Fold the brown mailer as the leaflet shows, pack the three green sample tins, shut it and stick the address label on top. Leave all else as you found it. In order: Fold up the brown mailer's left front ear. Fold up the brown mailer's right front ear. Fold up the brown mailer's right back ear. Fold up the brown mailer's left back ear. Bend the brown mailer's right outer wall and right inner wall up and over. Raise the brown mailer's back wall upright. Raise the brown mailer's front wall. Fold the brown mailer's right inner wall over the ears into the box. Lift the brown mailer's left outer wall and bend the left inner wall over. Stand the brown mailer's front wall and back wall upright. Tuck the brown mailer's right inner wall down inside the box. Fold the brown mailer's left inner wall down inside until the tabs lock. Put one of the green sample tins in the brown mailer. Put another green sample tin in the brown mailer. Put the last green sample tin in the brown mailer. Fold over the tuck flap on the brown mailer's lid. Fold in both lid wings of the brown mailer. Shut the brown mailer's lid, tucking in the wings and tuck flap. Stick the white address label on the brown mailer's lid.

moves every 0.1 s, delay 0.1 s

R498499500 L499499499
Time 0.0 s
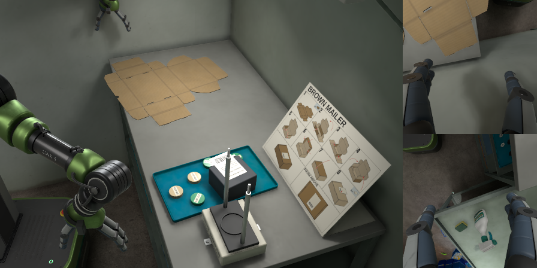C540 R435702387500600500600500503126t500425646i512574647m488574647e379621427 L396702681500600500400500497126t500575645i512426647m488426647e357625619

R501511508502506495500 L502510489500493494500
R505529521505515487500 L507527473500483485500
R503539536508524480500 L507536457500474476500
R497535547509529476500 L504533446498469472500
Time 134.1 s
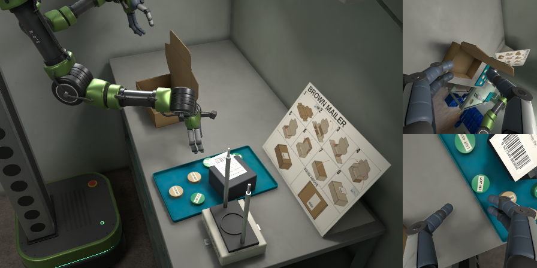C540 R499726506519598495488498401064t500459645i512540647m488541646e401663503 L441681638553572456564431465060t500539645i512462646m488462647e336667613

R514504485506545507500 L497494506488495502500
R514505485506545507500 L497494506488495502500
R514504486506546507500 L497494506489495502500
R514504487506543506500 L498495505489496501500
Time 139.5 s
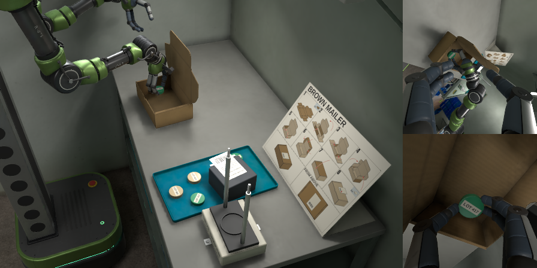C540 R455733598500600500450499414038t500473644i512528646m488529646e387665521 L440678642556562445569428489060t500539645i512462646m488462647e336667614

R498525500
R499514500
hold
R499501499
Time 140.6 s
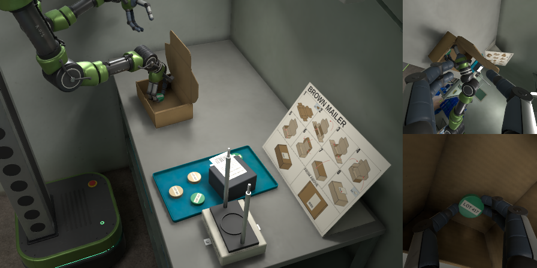C540 R455741598500600500450500414039t500473645i512528646m488529646e388665522 L440678642556562445569428489060t500539645i512462646m488462647e336667614

R499481499t500497500i500503500m500503500
R499466497t500497500i500504500m500504500
R501455493t500490500i500510500m500510500
R503452488m500508500
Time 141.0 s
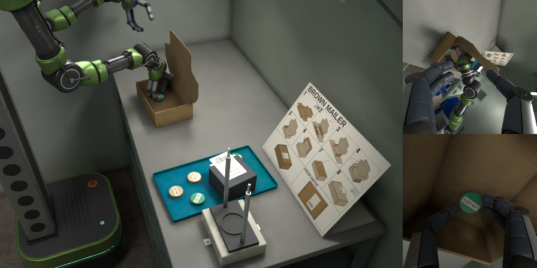C540 R455736598500600500450500414045t500469645i512531646m488532646e387665521 L440678642556562445569428489060t500539645i512462646m488462647e336667614

R505458481t500492501m500505500
R508466474
R513476464
R518484453
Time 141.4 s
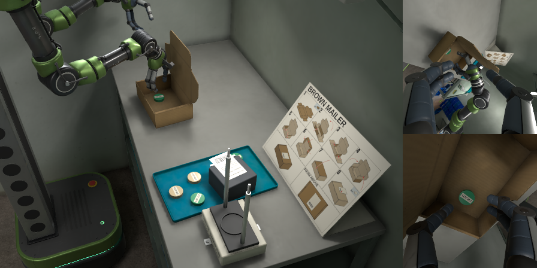C540 R456722593500600500450500414062t500460645i512539646m488539646e385666518 L440678642556562445569428489060t500539645i512462646m488462647e336667614

R521492443
R523496438
R524498436
R524499435
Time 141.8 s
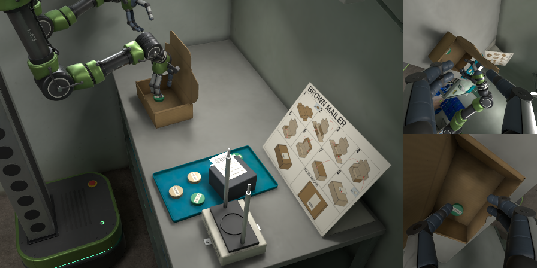C540 R463718575500600500450500414063t500459646i512539646m488539646e382667513 L440678642556562445569428489060t500539645i512462646m488462647e336667614

R523500434499501499500
R521502434
R519503433499502498500
R517504433499503498500
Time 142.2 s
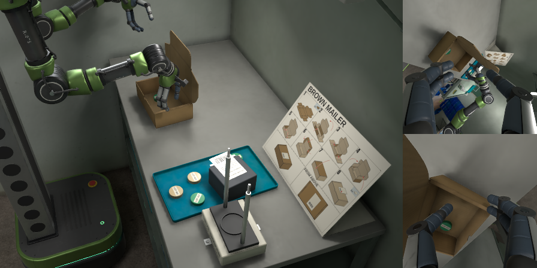C540 R472718553500600500449500414063t500459646i512539646m488539646e381667510 L440678642556562445569428489060t500539645i512462646m488462647e336667614

R515506432498503498500
R514506432498504498500
R514507432499504497500
R513507432499504497500
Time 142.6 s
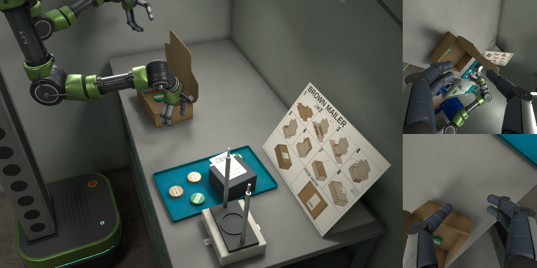C540 R477720530502600499446501416063t500459646i512539646m488539646e381667508 L440678642556562445569428489060t500539645i512462646m488462647e336667614

R513507432499504497500
R512506431498504497500
R512506431498504498500
R512506431499504498500
